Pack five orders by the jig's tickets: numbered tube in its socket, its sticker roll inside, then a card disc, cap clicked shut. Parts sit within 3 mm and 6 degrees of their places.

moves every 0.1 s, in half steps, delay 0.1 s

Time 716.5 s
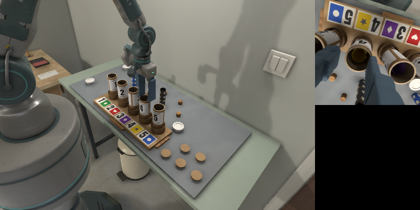C540 R487624416501600498431502572045e442481387

R487452540
R482468563
R477488583
R474506596
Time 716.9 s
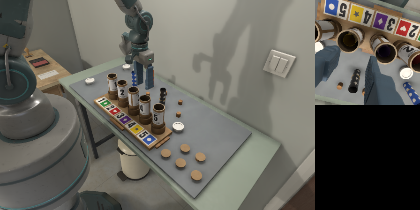C540 R484618429501600498431502572045e438480390

R472518597503500500500
R471524596
R472526594
R472526594
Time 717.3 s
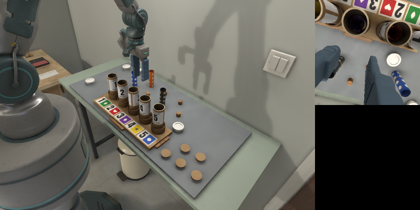C540 R477623453501600498431502572045e438486403

R472526594
R472526594
R474528596504500501500
R473526593
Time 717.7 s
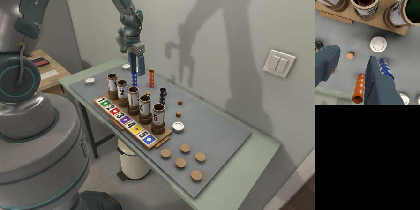C540 R472629472500600499431501572045e438495417

R475524586
R480520571
R485514551
R491506530
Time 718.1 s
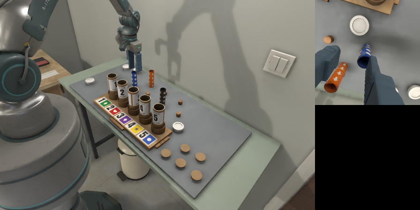C540 R468634488500600499431501572045e436503426

R496500510
hold
hold
R499516499
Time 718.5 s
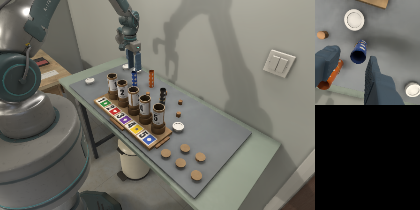C540 R468634489500600500431500572045e436504427

R497534500
R499540499
R501530496
R503516494
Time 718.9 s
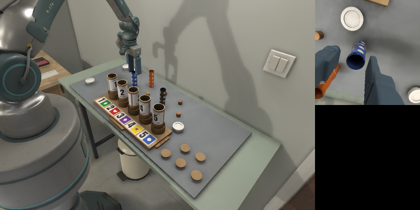C540 R468642489500600500431500572045e438508430

hold
hold
hold
R500496497500500500481
hold
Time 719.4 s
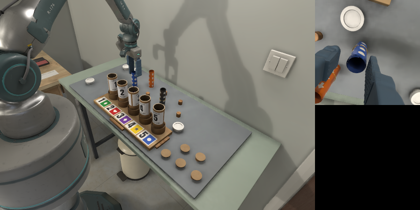C540 R468643489500600500431500572044e438509431

hold
hold
hold
hold
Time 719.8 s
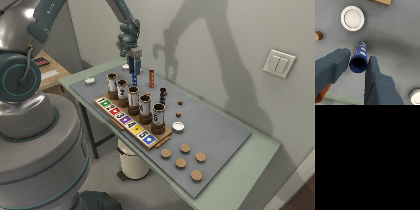C540 R468643489500600500431500572029e438509431

hold
R498498496500500500497
hold
hold
R499496499
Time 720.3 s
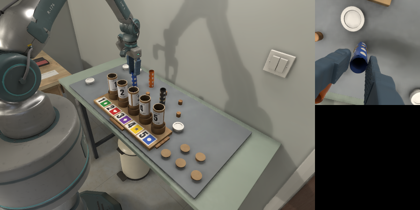C540 R468643489500600500431500572028e438509430

hold
R499490499
R499484499
R498468496
R500448494
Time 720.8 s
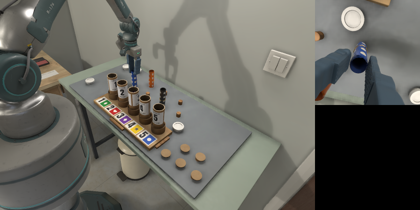C540 R468640489500600500431500572028e437507429

R504422487
R508406474
R514402458
R521410443
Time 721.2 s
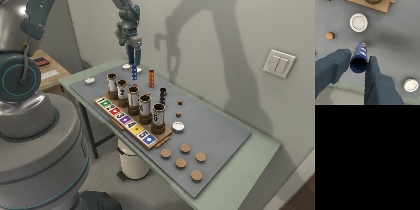C540 R470622484500600500431500572028e435496420

R526424428
R532440415
R536456408
R538470401
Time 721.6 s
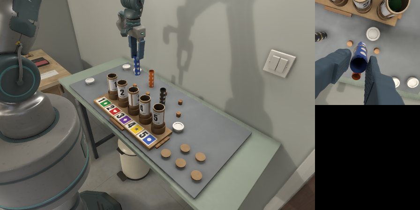C540 R476609468500600500431500572028e434486405

R538478398
R539480397
R540482398
R540484398
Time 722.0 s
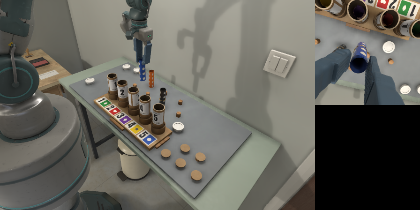C540 R486604444500600500431500572028e434480392

R539484397
R539484397500500500500
R539486397
R540488398
